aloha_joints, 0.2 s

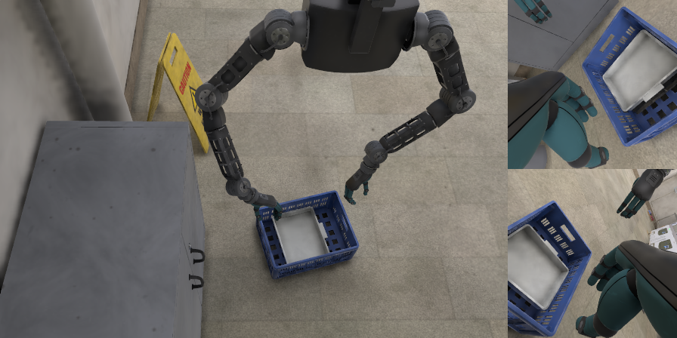R joints 19 48 -67 71 -59 34 41, 385 -262 406, 39 10 -92, -26 97 0, 47, tips 15 16 124, 21 78 125, 4 78 125, -12 78 122. L joints 8 38 -75 96 -12 -38 9, 292 120 406, 33 33 -89, -34 92 21, 46, tips 15 -17 124, 21 -78 126, 4 -78 125, -12 -78 122. Torso joints 197. Base. Camera 1168 -375 2097, -51 3 -86, 2 100 3
[0.143, 0.668, -1.311, 1.668, -0.214, -0.661, 0.161, 0.48, 0.015, -0.017, 0.124, 0.021, -0.078, 0.126, 0.004, -0.078, 0.125, -0.012, -0.078, 0.122, 0.328, 0.841, -1.167, 1.243, -1.035, 0.586, 0.710, 0.49, 0.015, 0.016, 0.124, 0.021, 0.078, 0.125, 0.004, 0.078, 0.125, -0.012, 0.078, 0.122, 0.197, 0.000, 0.000, 0.000]

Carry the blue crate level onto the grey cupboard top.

[0.142, 0.670, -1.309, 1.673, -0.212, -0.663, 0.157, 0.48, 0.015, -0.016, 0.124, 0.021, -0.077, 0.126, 0.004, -0.078, 0.125, -0.012, -0.078, 0.122, 0.330, 0.845, -1.170, 1.248, -1.034, 0.584, 0.714, 0.49, 0.015, 0.015, 0.124, 0.021, 0.078, 0.125, 0.004, 0.078, 0.125, -0.012, 0.078, 0.122, 0.171, 0.000, 0.000, 0.000]
